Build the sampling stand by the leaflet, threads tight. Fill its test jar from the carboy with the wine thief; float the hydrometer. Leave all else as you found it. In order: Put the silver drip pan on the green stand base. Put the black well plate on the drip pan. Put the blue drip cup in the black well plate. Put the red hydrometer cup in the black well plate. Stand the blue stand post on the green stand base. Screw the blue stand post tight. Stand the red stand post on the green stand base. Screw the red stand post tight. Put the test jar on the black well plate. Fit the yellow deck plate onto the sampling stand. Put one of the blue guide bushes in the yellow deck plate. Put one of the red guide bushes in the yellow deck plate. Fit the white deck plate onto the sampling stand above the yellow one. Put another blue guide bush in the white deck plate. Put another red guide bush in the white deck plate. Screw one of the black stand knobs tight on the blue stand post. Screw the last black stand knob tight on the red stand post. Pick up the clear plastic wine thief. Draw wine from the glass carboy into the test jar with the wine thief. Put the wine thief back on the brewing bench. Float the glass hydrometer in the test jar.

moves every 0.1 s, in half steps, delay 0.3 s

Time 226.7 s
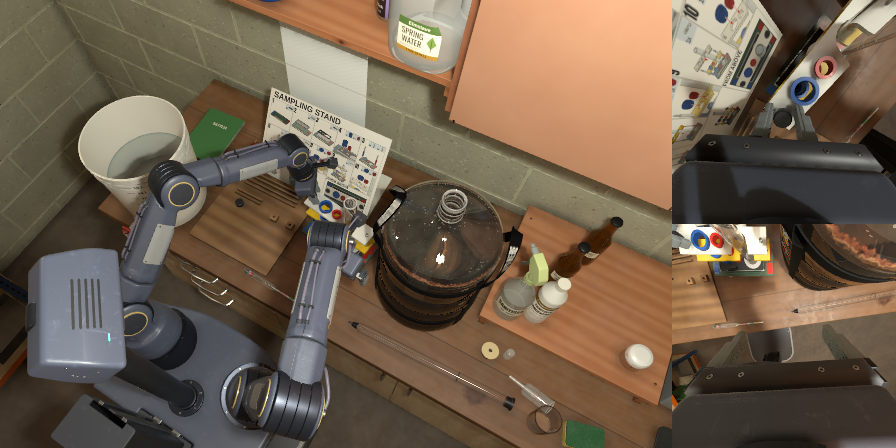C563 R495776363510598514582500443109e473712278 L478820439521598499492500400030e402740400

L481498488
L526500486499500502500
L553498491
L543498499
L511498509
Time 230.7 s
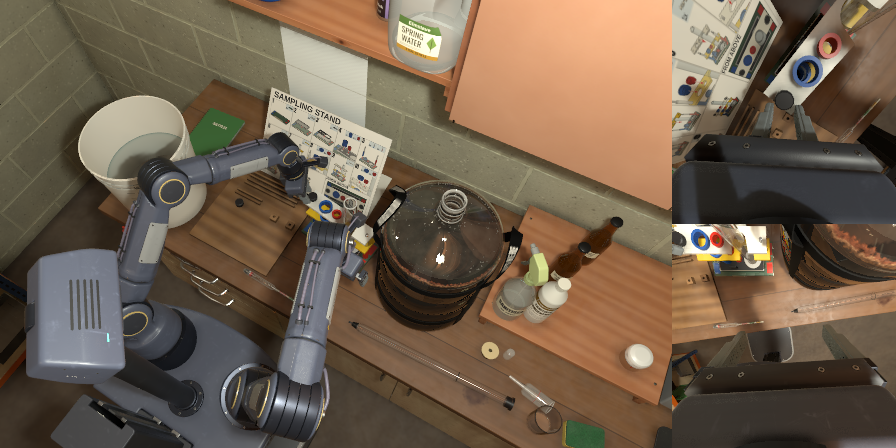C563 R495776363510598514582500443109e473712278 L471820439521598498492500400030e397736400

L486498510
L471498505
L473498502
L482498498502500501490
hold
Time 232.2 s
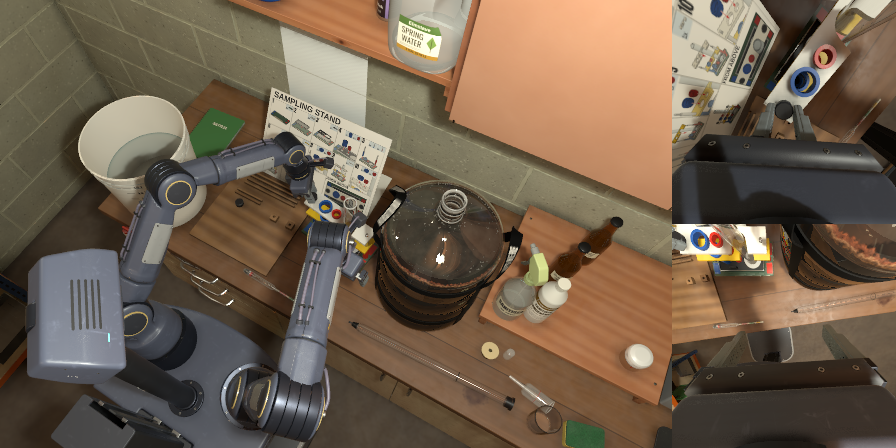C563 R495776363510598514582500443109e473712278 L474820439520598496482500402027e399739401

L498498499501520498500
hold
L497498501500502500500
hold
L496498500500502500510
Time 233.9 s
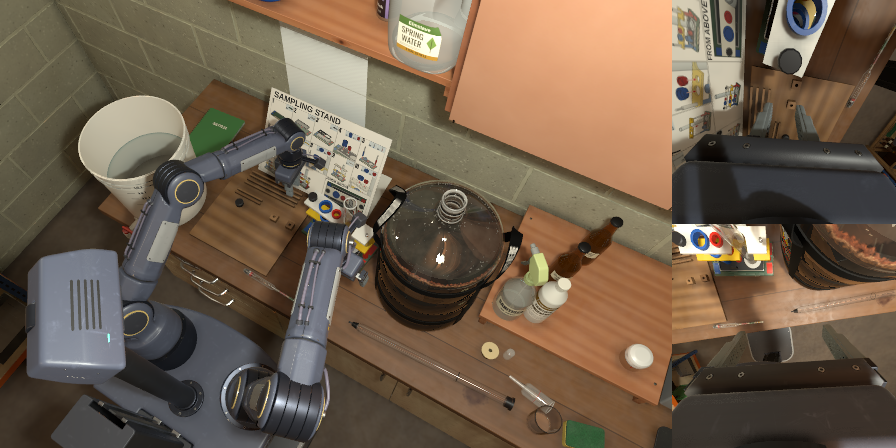C563 R495776363510598514582500443109e473712278 L457822448491599491464488407033e402745405

L398562535506446554500
L406558533506450551500
L438538520505466534500
L470516507504484517500
L483506501502492508500
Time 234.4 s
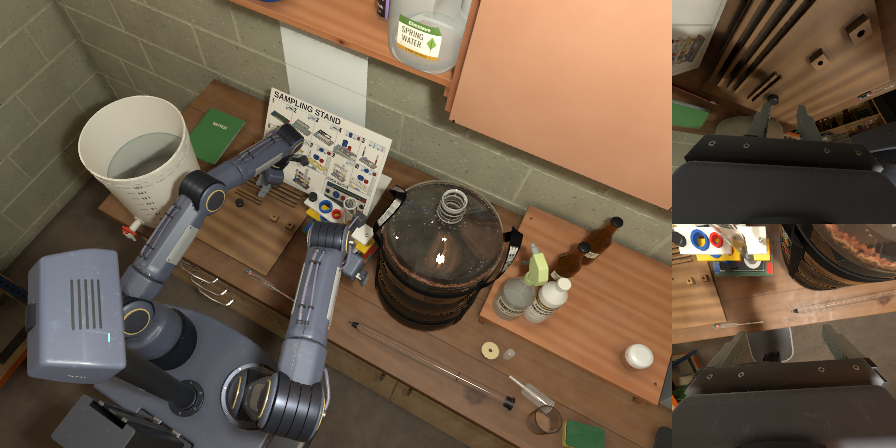C563 R495776363510598514582500443109e473712278 L429840459450584480523491403038e410765411

L485508502500494507500
L485508502500494507500
L480508502500492507500e508534498
L479508499502492508500e516532494
Re501500503 L487508499503494507500e516530489
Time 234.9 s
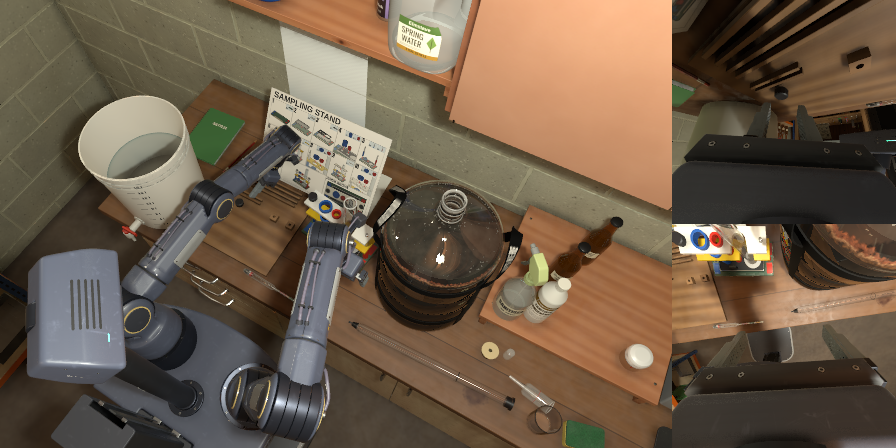C563 R495776363510598514582500443109e473712277 L421845461441576473538497407038e411782415

L488508497e511518493
Re501494506 L488510497499500502500e504502498
L488510497
L492502497
hold
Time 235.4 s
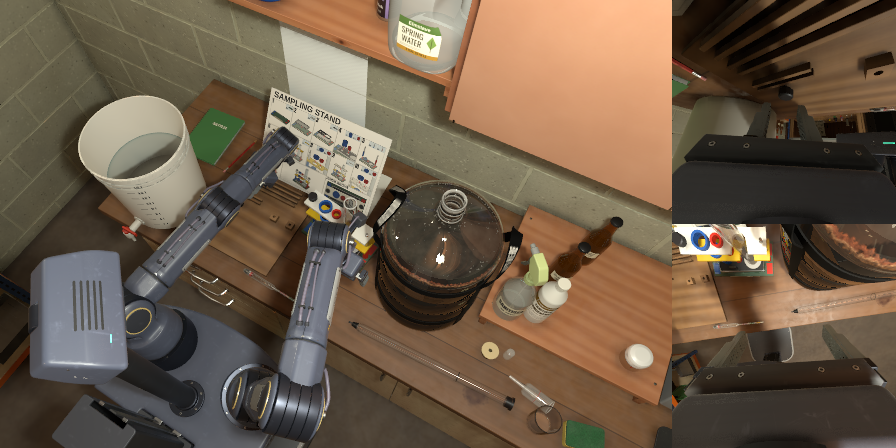C563 R495776363510598514582500443109e473713277 L417848462439573471543500410038e414788413

hold
hold
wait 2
L491508492
L484518485
L477526481
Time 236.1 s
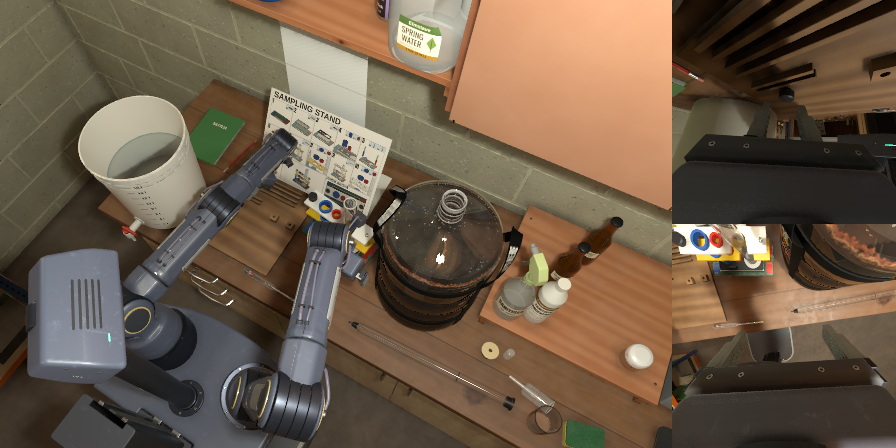C563 R495776363510598514582500443109e473712278 L416849461438573471543500409038e414788413

L473528483
L476526485
L481518488501500498462
L490510494501498498500
hold
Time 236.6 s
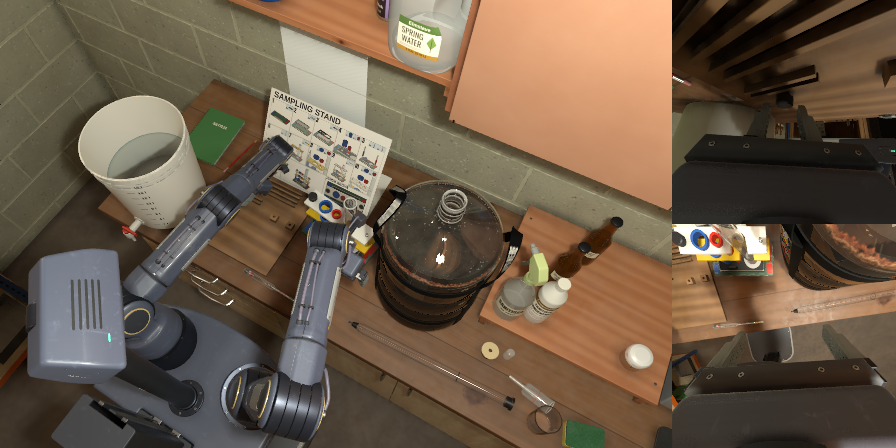C563 R495776363510598514582500443109e473712278 L411855458438573471543500410038e416781410

hold
hold
hold
hold
hold
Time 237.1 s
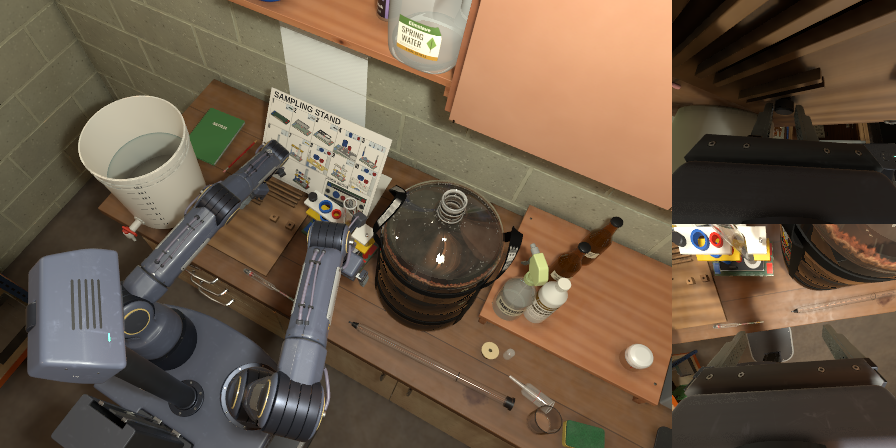C563 R495776363510598514582500443109e473712278 L410857457439573470543500410028e416780410

hold
R514514478500510500497 L499470494502502501500
R532532456499520502490 L501444484502508501500
R544540442499526502500 L507446459500526500500
R549544441499530502500 L510462435500544500500e547406414
R555548440499532502494 L514470421500556500500
R565552439499536502500 L521468414500564500500
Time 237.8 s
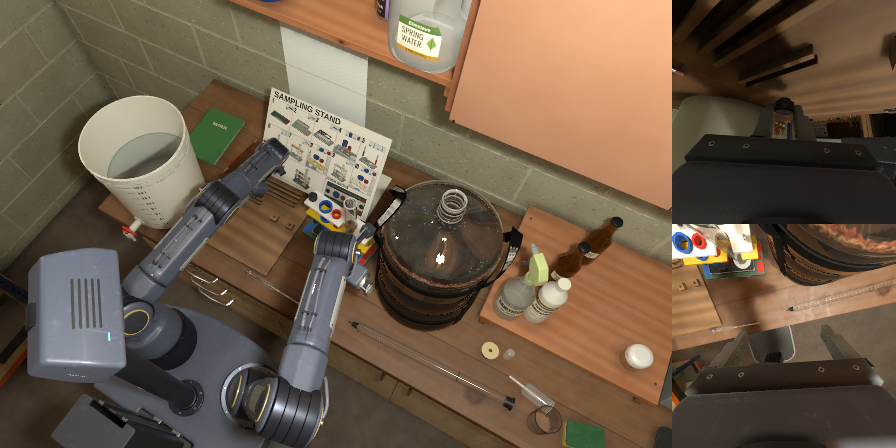C563 R500781357511599513576500435099e472712275 L410850455437573474539500408027e417773408

R570556442497538501494 L536468416499568502500
R576558447497538501500 L554466425499570502500
R579556450500536500493 L571464441500568500500
R578554452500538500500 L586462450500568500500
R578556452500538500494 L597462455500568500500e498468413
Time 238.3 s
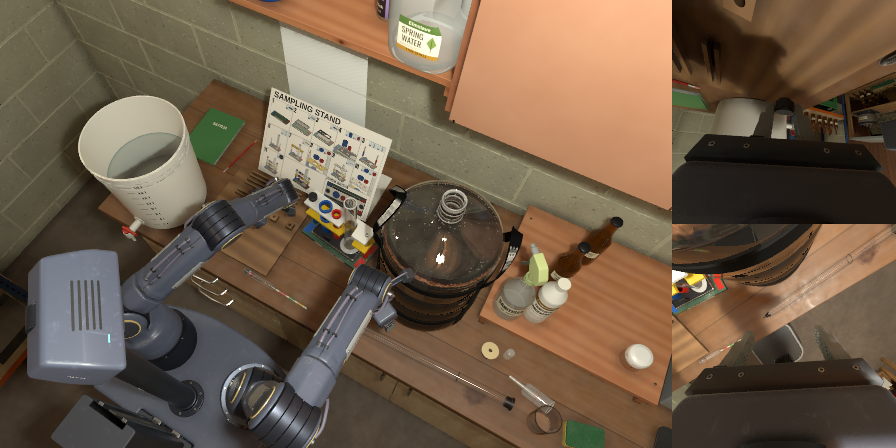C563 R518796341512599507551500414087e471712273 L417842433433573513481500402027e427747379

R579556453500538500500 L600462457500568500500
R580556451499538502493 L603460454500568500500
R579556453499538502500 L603462454500568500500
R579556453500538500494 L605462453500570500500
R580556456500538500500 L604462452500568500500
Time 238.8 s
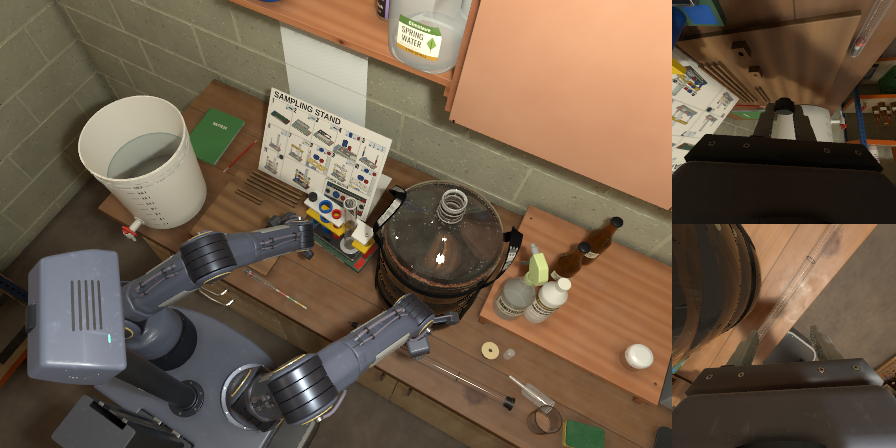C563 R540812327512599503517500401068e478712285 L443831420454573551425500433027e426736354

R582554460499538502494 L603462456501568498500e479480470
R586554465500538500500 L609464467499570497500e484484485
R589554471500538500493 L613466479498570499500
R589552478502538501500 L614470496500568500500
R578550485502532501500 L617472510500568500500
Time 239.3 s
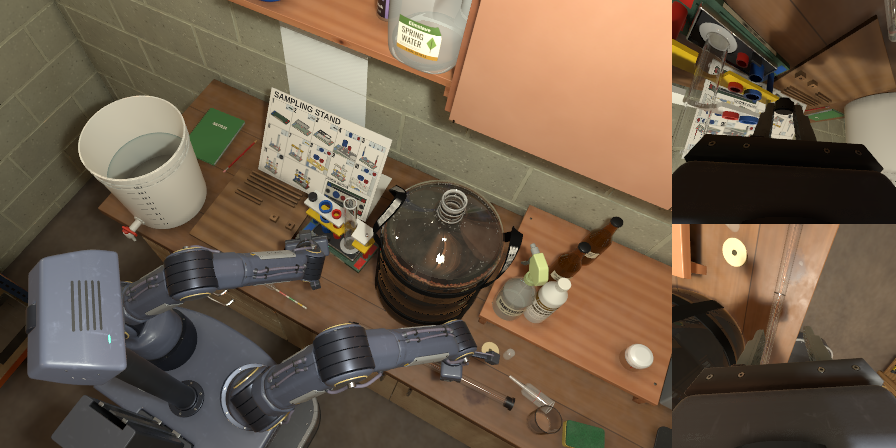C563 R563828315510600498480499402055e494720300 L472821407495573568400499493027e420729343

R554542489500522500500 L618472515498568499500
R529532495501512498500 L604476516499562497500
R510524499 L577486513499548497500
R501516498501502498497 L547496508499532497500
R500508500 L520508506
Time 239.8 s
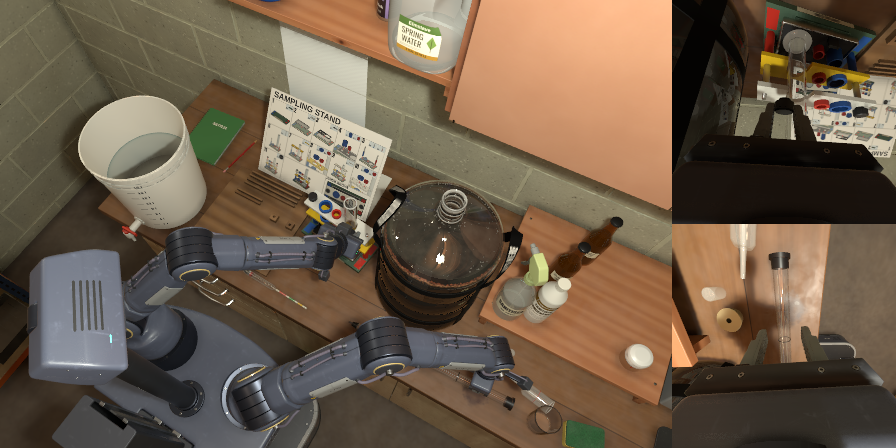C563 R583842309507600495454499411048e513738308 L505814407536574557416499555027e419729353

L503514502
L497510501500500500500
L496504500
hold
hold
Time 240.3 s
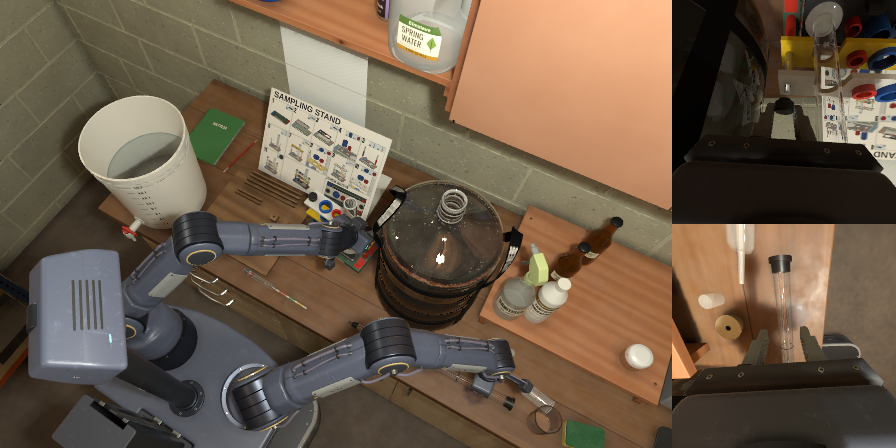C563 R584845309508600496452500412045e515741308 L515815409548573549428500570027e420732363

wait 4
R496498500
R494498501
hold
hold
hold
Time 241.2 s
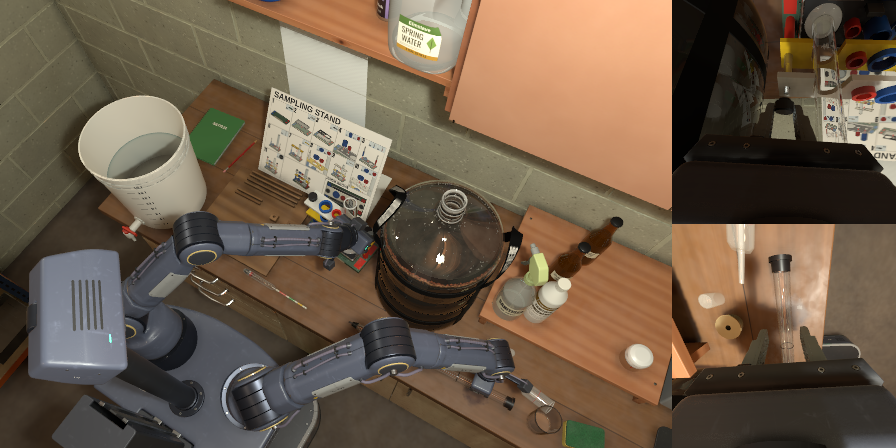C563 R584845310508600496452500412045e515741308 L514815409547573549429500570027e421732363

L496502500
L494506501
L494508501
L496508500
L496508500
L497508498
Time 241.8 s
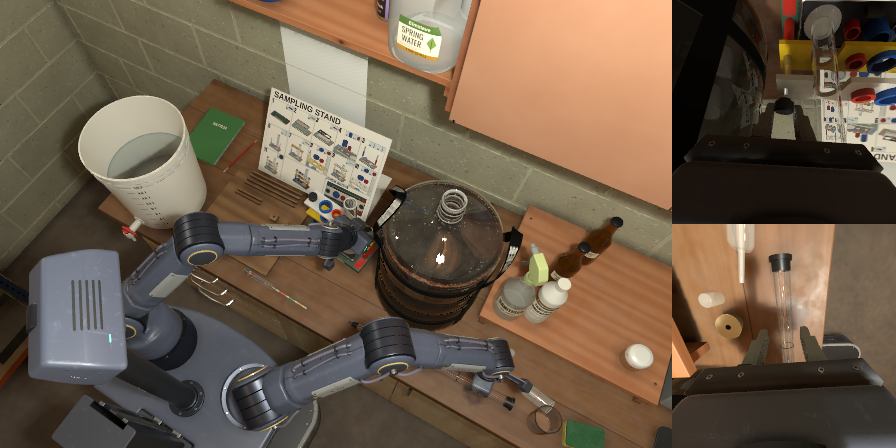C563 R584845310508600496452500412045e515741308 L514816409547573549429499570027e421732363

L498506499
L497504501
hold
hold
hold
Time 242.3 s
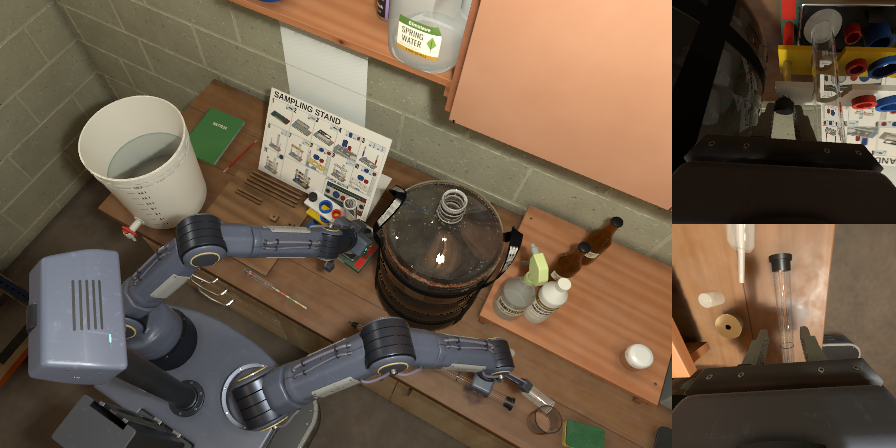C563 R584845310508600496452500412045e515741308 L514819409548573549429500570027e422733363

hold
L496500500
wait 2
L496500500500518500500
L497500498500536500510
L497500498500528500503
L494502498500506500500
L490508496500482500500
L487514494500466500500
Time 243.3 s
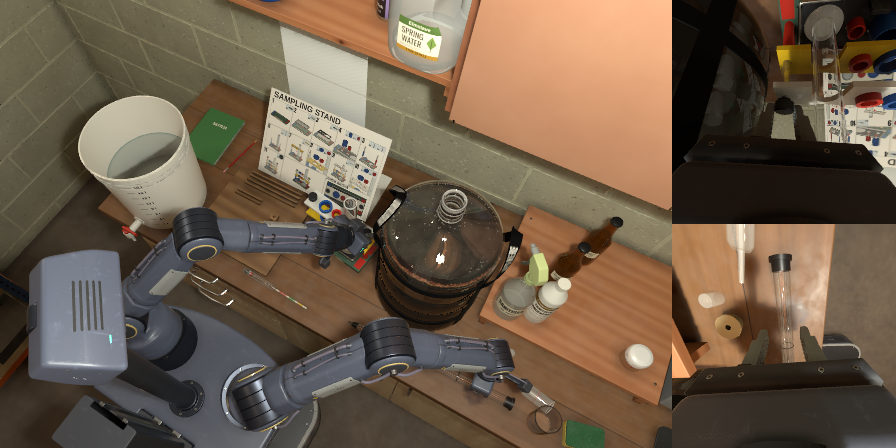C563 R584845310508600496452500412045e515741308 L514819409554573542438500579027e419732367

L488506497500474500500
L487500501
L483498497
L477498488
L486498484
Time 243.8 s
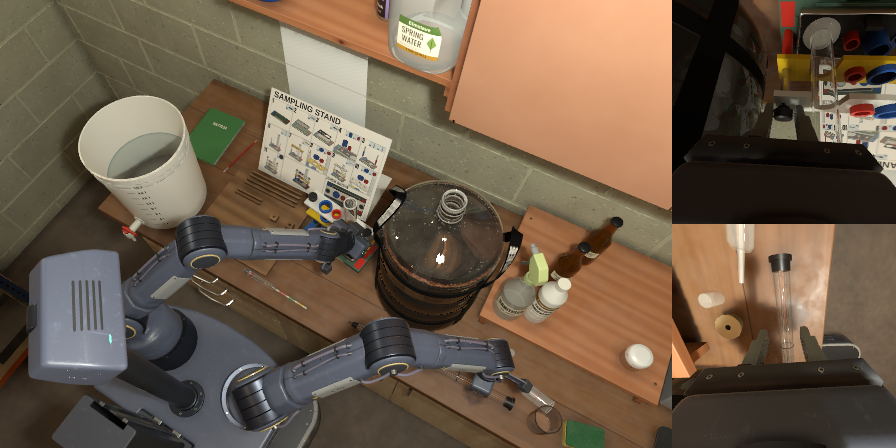C563 R584845310508600496452500412045e515741308 L513821408548573548429500570030e422733362

L502498489
L523498508
R498498499 L533498530
L520496529
L493496515
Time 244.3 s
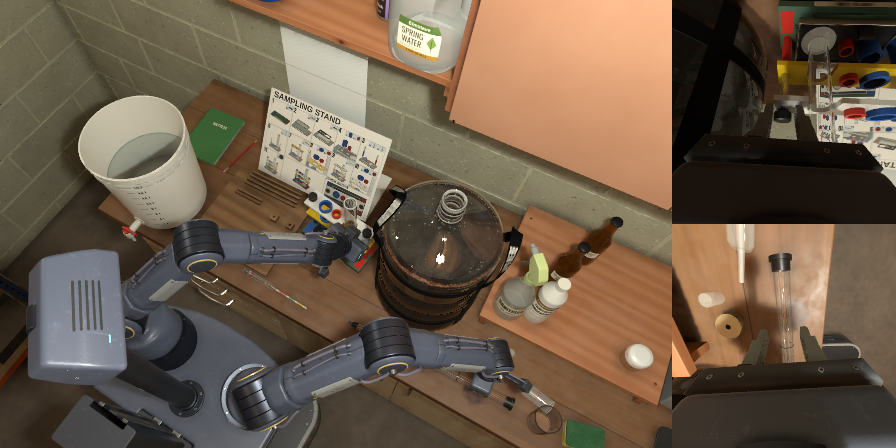C563 R584845310508600496452500412045e515741309 L511821405548573549428500570030e422732359

L470496488
L459498472
L474498474
L498498485
L523498508
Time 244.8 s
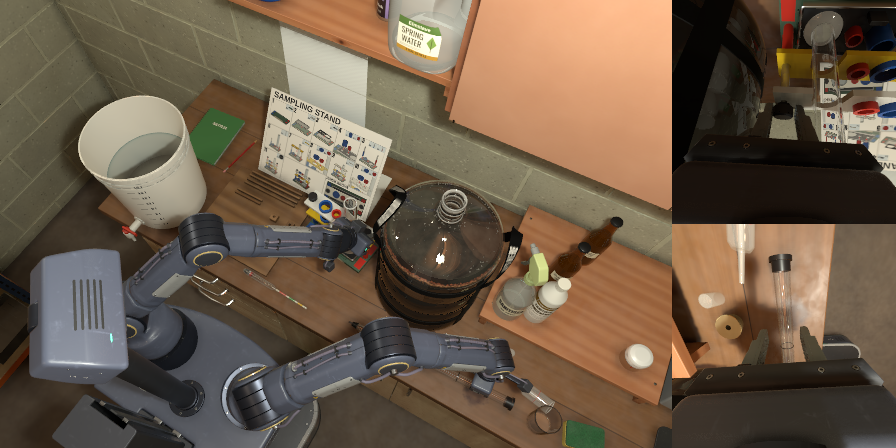C563 R584845310508600496452500412045e515741308 L513821409548573548429500570031e422733363

L533498530e520528524
L520498529e510520521
L493498515e499502509
L470496491e489484488
L460496470e486476470
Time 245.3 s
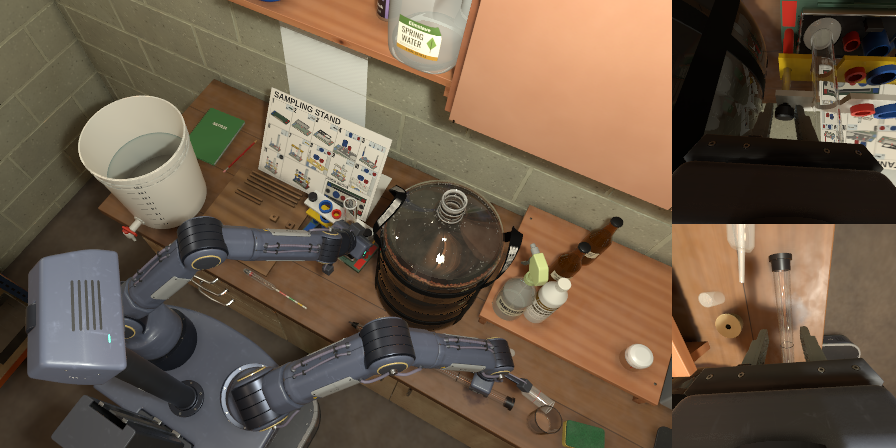C563 R584845310508600496452500412045e515741309 L514821409547573549428500570030e424735362

L473496471
L498498485
L522500509
L530500531
L518498528
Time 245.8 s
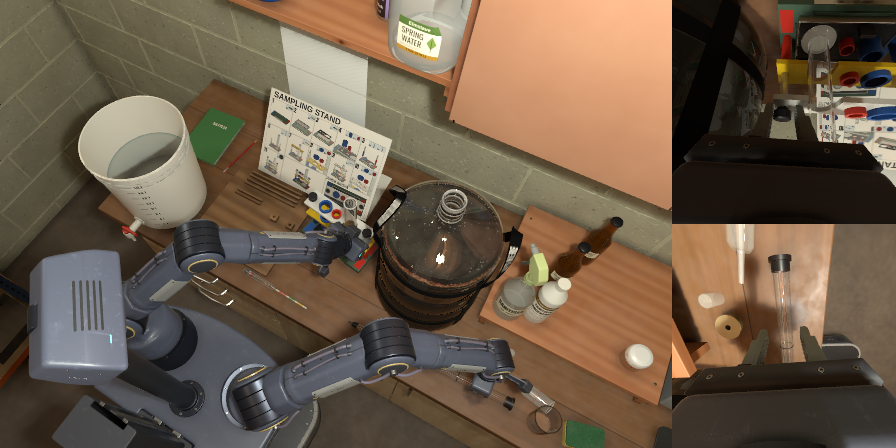C563 R584845309508600496452500412045e515741308 L510821406548573549429500570030e421732358

L495498516
L470496491
L460496470
L473496471
L498498485
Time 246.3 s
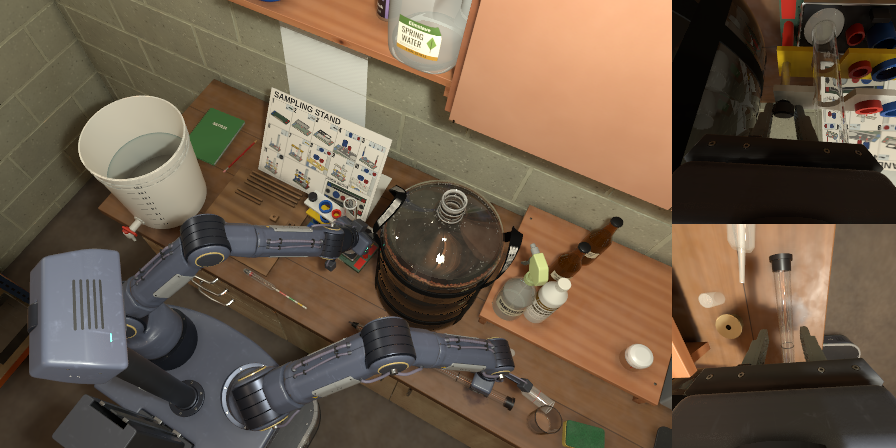C563 R584845310508600496452500412045e515741308 L515821410548573548429500570031e423735363

L522500509
L531500529
L518498528
L493498515
L470496491
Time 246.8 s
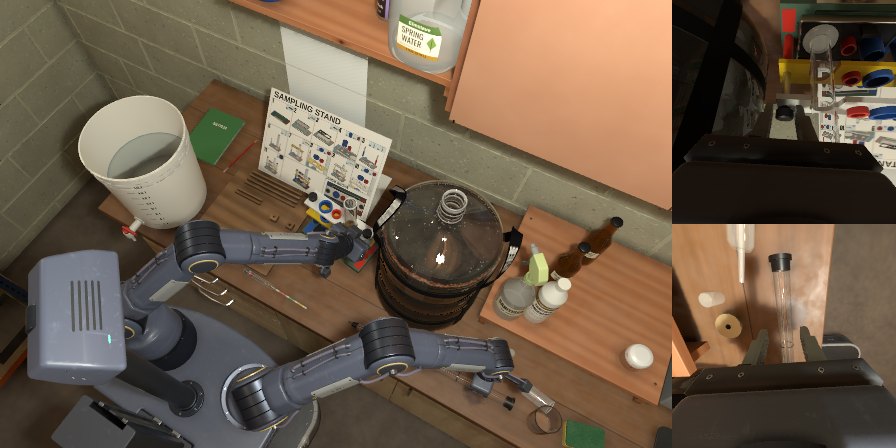C563 R584845310508600496452500412045e515741309 L512821407547573549428500570030e423733360

L459498472
L473498471
L495498482
L505498489
hold
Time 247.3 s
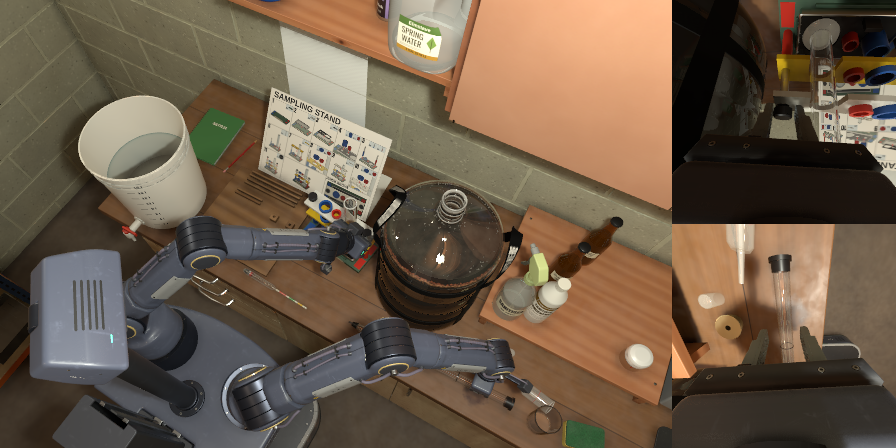C563 R584845309508600496452500412045e515741308 L511821407548573548429500570030e422732360

hold
L498498499
L502498501
L518496516
L532496532
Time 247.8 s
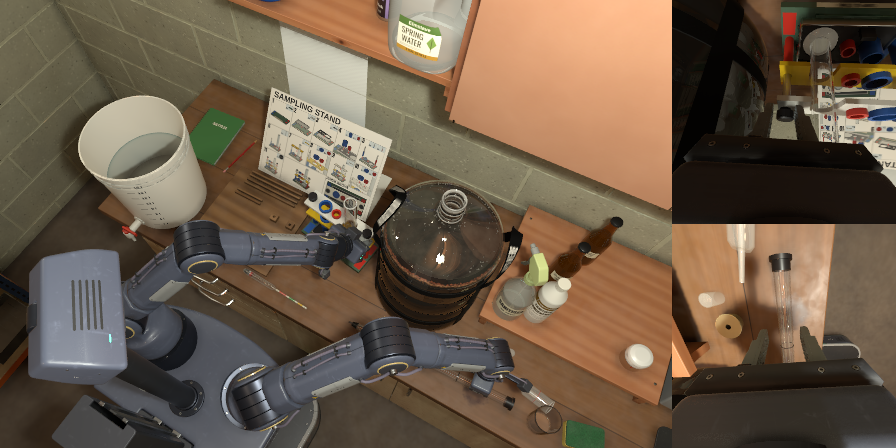C563 R584845310508600496452500412045e515741308 L511821405547573549428500570030e422732358

L522496528
L496496514
L471496489
L462498471501500498500
L476498471
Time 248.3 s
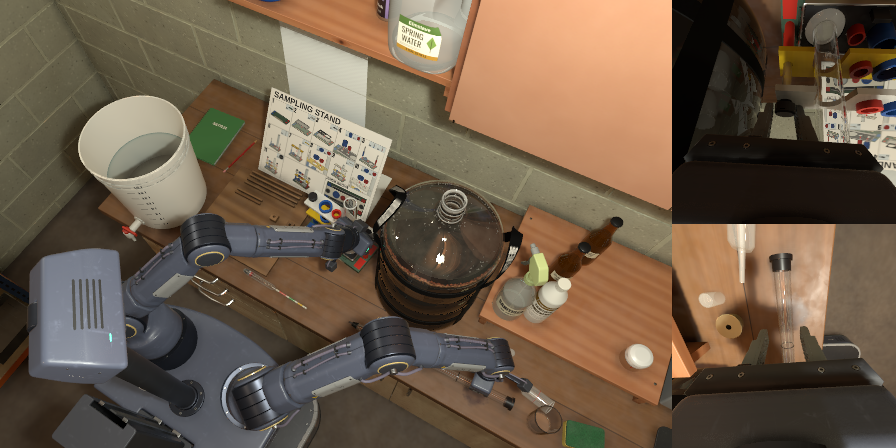C563 R584845310508600496452500412045e515741308 L515821410547573549428500570030e424735364

L499498483
L522500509
L533500530
L521500527
L496498514
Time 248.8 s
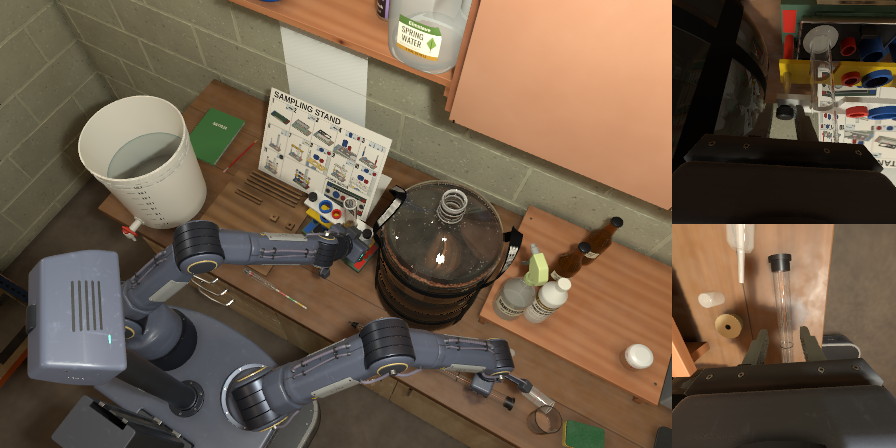C563 R584845310508600496452500412045e515741308 L512821406547573549428500570031e422732358

L471498489
L463496469
L476498471
L500498486
L525500509e517520511
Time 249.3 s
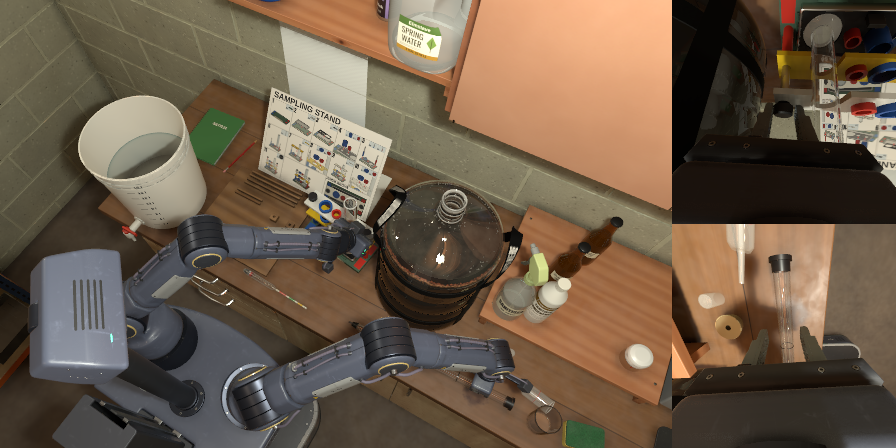C563 R584845309508600496452500412045e515741308 L513821408548573549429500570030e422734362

L533498530
L519498526
L496498514
L471498489
L463498469
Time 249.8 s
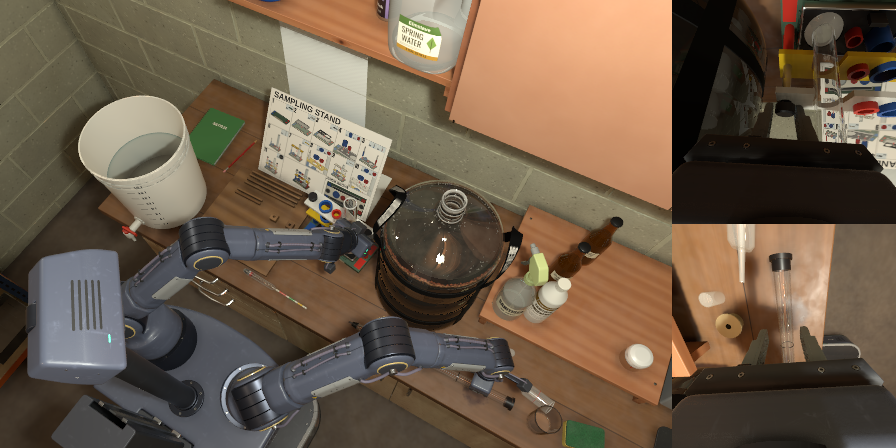C563 R584845310508600496452500412045e515741309 L515821410547573549428500569030e424735362

L476498471
L499498483
L522498509
L533498530
L521498527
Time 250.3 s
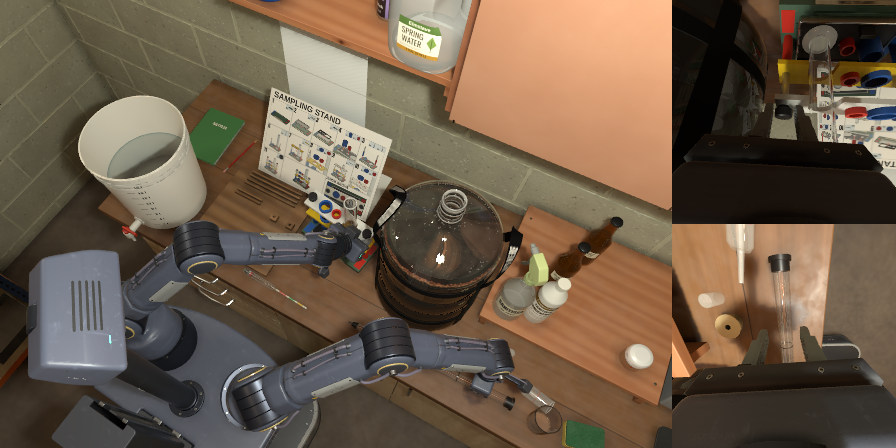C563 R584845309508600496452500412045e515741308 L511821405548573549429500570030e422732358

L496498514
L471496489
L463496469
L476498471
L497500482
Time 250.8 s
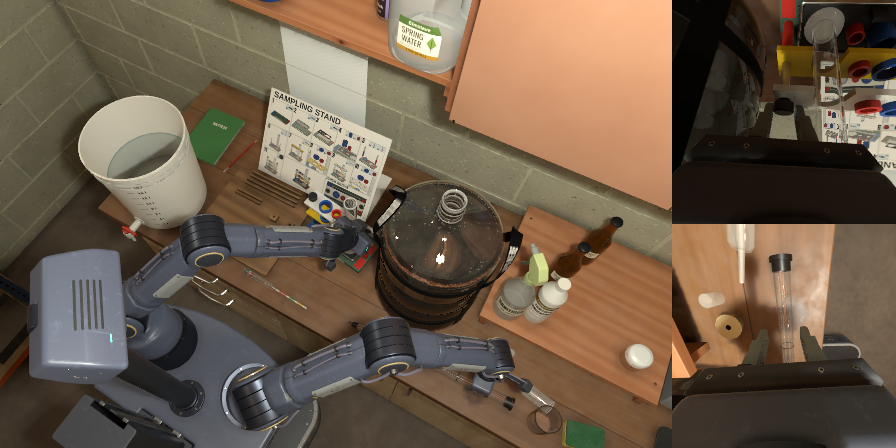C563 R584845310508600496452500412045e515741308 L515821410548573549429500570031e423735363

L514498500
L518498513
L512500510
L503500507
L498500503499492497500
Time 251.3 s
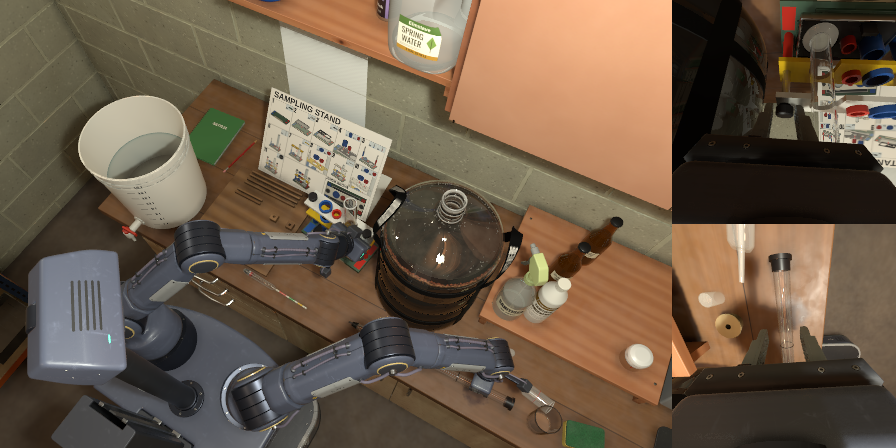C563 R584845310508600496452500412045e515741309 L512820406547573550428499569030e422732359

L497498501498484499490
L497498498500488500500
hold
hold
L498498499500504500500
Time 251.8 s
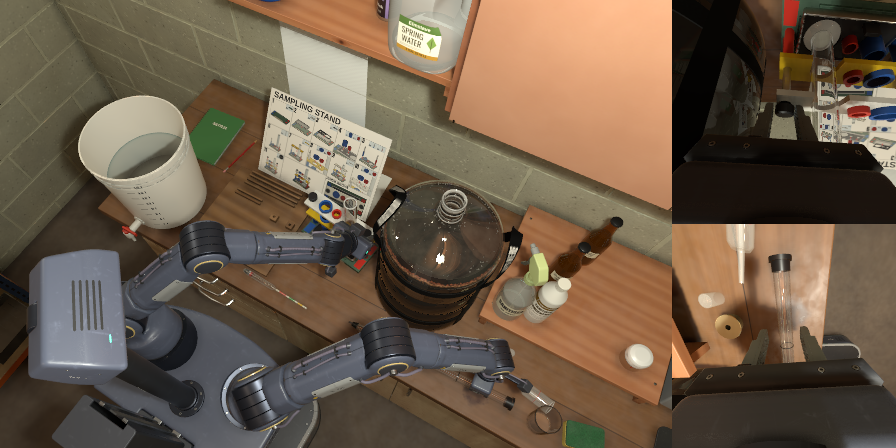C563 R584845310508600496452500412045e515741308 L513821408544573552423500564030e424734359

L498498499500528500500
L498498499500552500500
L497498498500540500490
hold
hold
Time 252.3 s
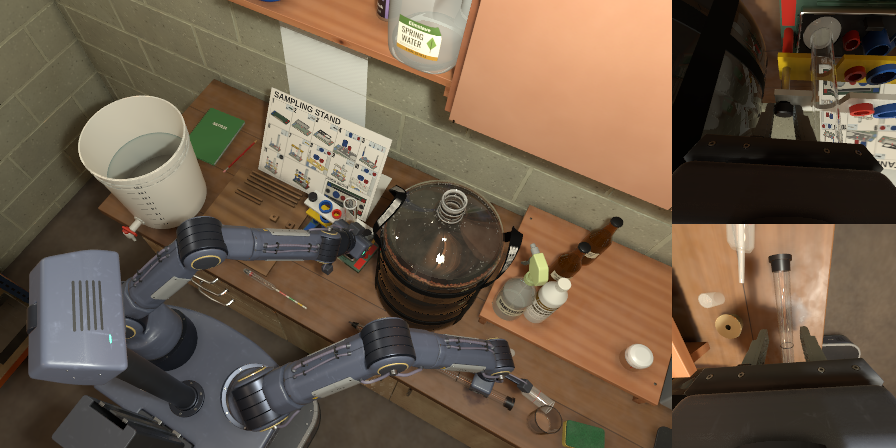C563 R584845310508600496452500412045e515741308 L513821408550573546432500573027e422733361

hold
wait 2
L498498499500502500510
L498498499500502500503
L498498499500486500500
L496498500500456500500
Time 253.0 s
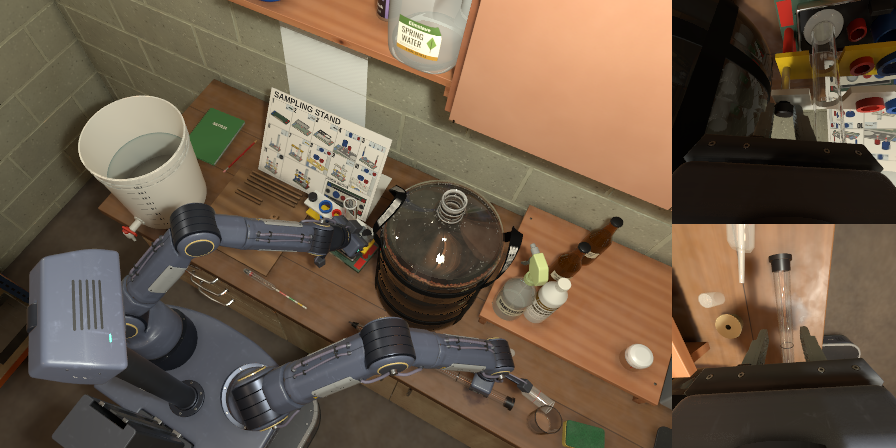C563 R584845310508600496452500412045e515741308 L513821408555573540442500581027e419732368

L495498497501452498484
hold
L496498502500510500500
L500498500499544502500
L498498499500548500500
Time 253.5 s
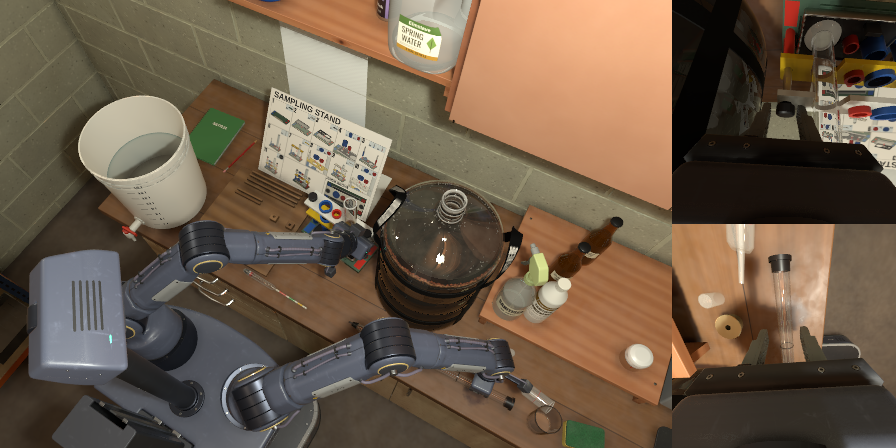C563 R584845309508600496452500412045e515741308 L513821407544573552424500564033e424734359

L498498499501526498500
L497498498502508501490
hold
hold
R496512500
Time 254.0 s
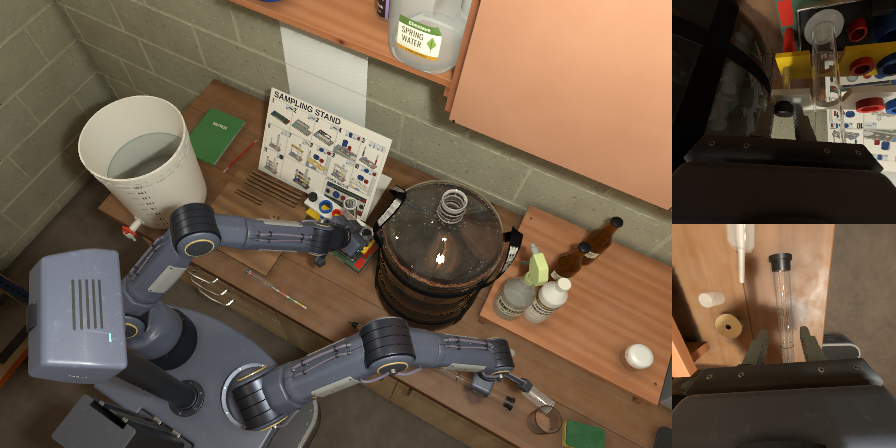C563 R584845310508600496452500412045e515741308 L513821408556573540441500581027e419732368

R494528498
R492542497
R490548496
R492548497
R496542500
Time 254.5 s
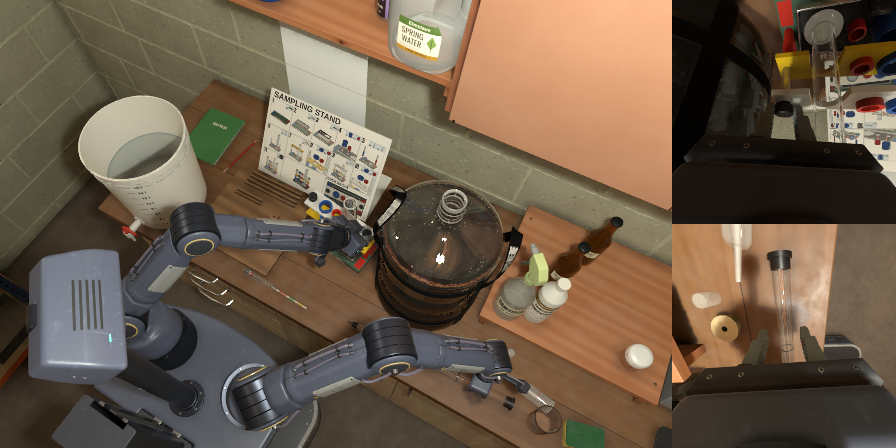C563 R584849310508600496452500412045e516743309 L513821408555573540442500581027e419732368

R498534499
R498524499500500500460
R498512499500500500460
R496502500500500500460
R496496500500500500460
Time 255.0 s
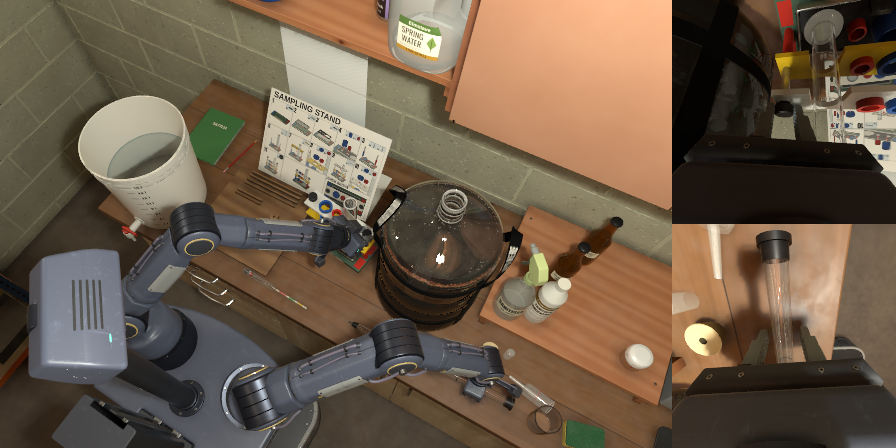C563 R583861309508600496452500412045e520749310 L513821408555573540442500581027e419732368

R498496499500500500472
hold
hold
hold
hold
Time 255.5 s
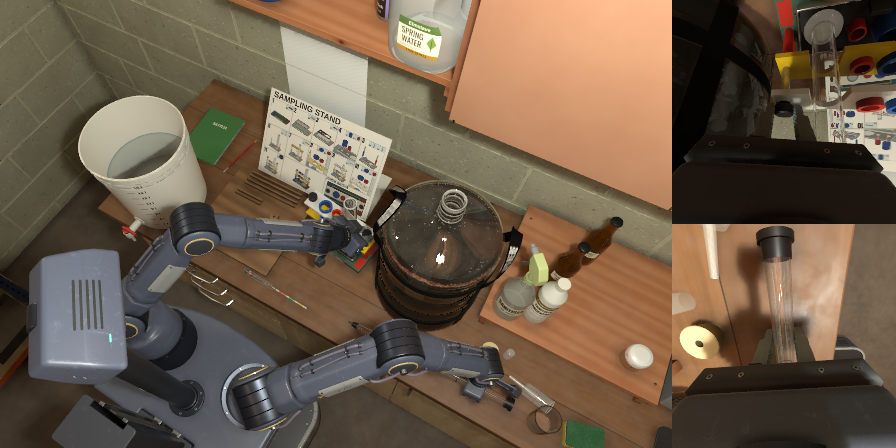C563 R583863309507600496452500412027e521750310 L513821408555573540442500581027e419732368

hold
L497498498501502498510
L497498498501502498506
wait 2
R497480501501500498500 L482480491497498501500
R496448502 L456448477494492501500
R497414508502496494500 L434426470483480501505e432446495
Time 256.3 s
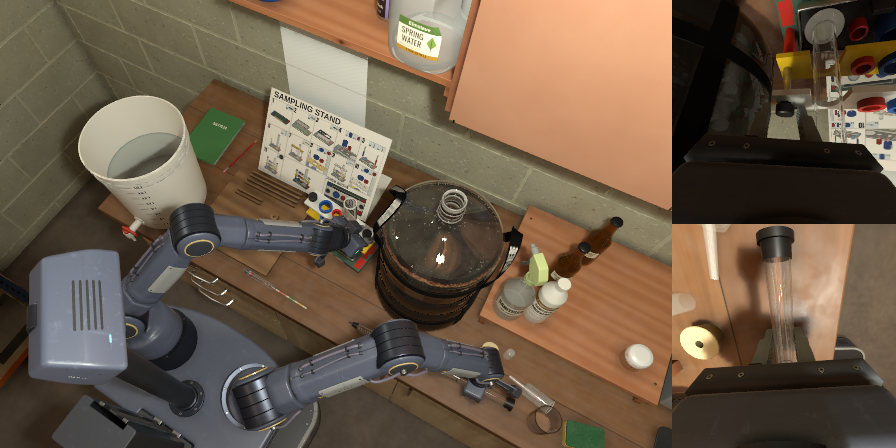C563 R583863309507600496452500412026e521750310 L513821408556573539442500582034e419732368

R502390515500488488500 L423426475466462502500
R504382524501484484500 L421432483455452504509
R506378528500482481500 L420434488449448506500
R506382525502482482500 L424440492448448503504
R506380525503482481500 L428444497447450502500
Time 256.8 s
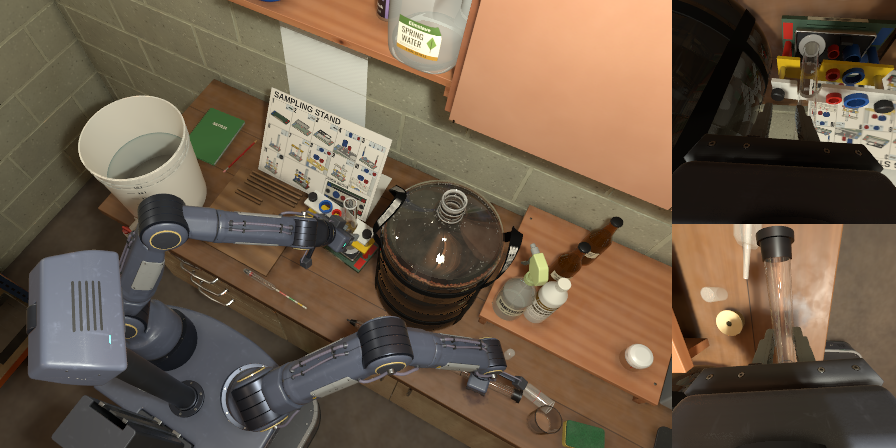C563 R584843312515599497458504409026e514740309 L499806402547580536427513567037e406722368

R505380527505482482500 L433450505446454496503
R505378529506482480500 L437456517443456490500
R503382528507482481500 L442462525442460487500
R501382529507482481500 L447466531441460484500
R498378529510480480500 L448466533441460484505
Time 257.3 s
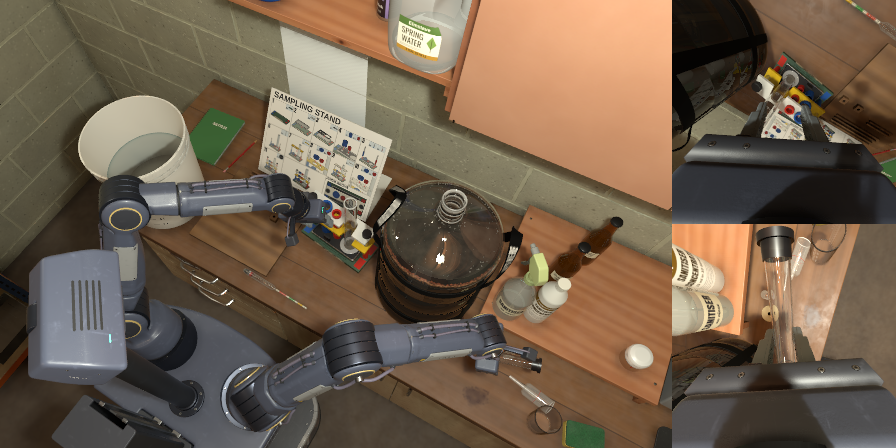C563 R586810319533594504476512404026e498723303 L480791402537592511407535515049e387716375

R493380529511480479500 L447466535441460484500
R491378530513480475500 L448466538441460484500
R486380534514480474500 L449466539442462483500
R483382534515478472500 L453464544443462481507
R479380537516478470500 L455464552445462479500e466508516
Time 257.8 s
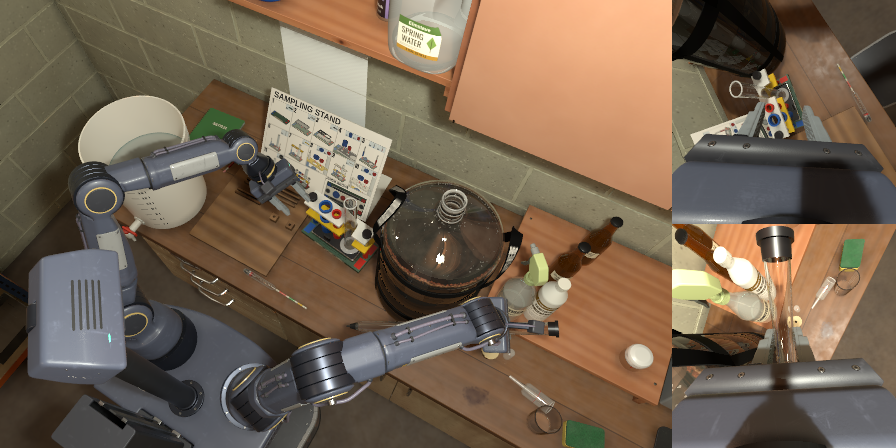C563 R586778328549585519497523403026e485715292 L466781411552583478418540458054e371716384

R476378537516478470500 L460462560445462475505
R475384536514478474500 L464462565447462471500
R475380536513478473500 L467466567453464473503
R473380535513478473500 L475474555464472478500
R470380533513478473500 L481480538473482483500
